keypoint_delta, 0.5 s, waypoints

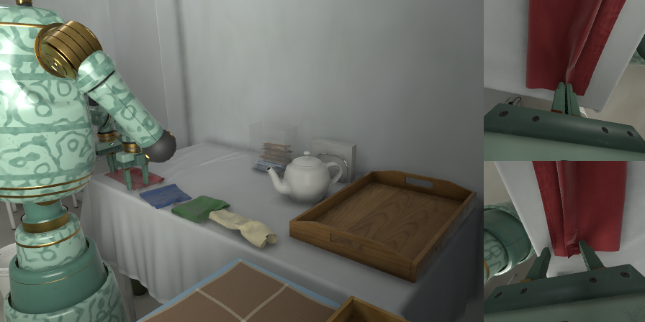R -385 479 1259, -1 100 0, 69 0 72, 56. L -524 480 1435, 3 100 4, -69 5 -72, 2. Base. Camera 495, -1 31 95, 100 5 0

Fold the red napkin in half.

R493495493500501499500501499 L500501500503500504497501497 B500500500
